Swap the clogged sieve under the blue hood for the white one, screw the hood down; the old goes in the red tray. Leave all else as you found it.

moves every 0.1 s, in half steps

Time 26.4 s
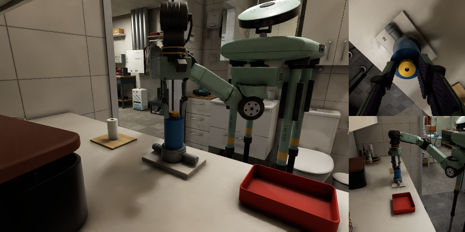C516 R500530386500600500403500476036e509498471

R500500500500612500500e498504499
R500500500500614500500e500502500
R500500500500616500500e498502499
R500500500500614500500e502496501
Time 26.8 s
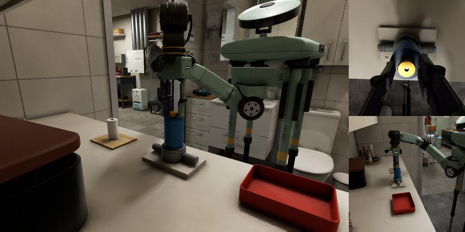C516 R500530386500600500423500564036e509498471

R500500500500612500500e502498501
R500500500500614500500e498502499
R500500500500614500500e500500500
R500500500500614500500e497502496
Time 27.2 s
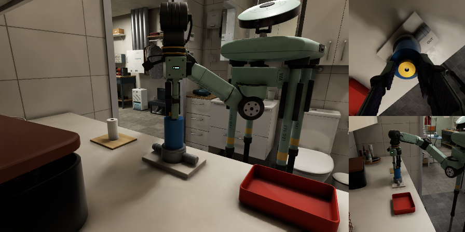C516 R500530386500600500495500600036e509498471

R500500500500612500500e502496501
R500500500500614500500e500498500
R500500500500614500500e501498498
R500500500501614498484e499502497
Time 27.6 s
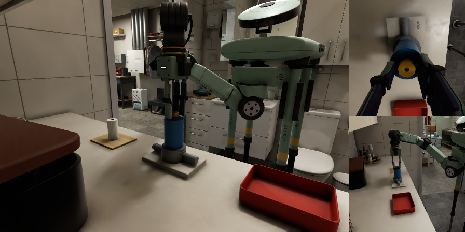C516 R500530386500600500571500571036e509497471

R500500500501614498500
R500500500500600500500e515476505
R500498500499520502500
R502498501500436500500
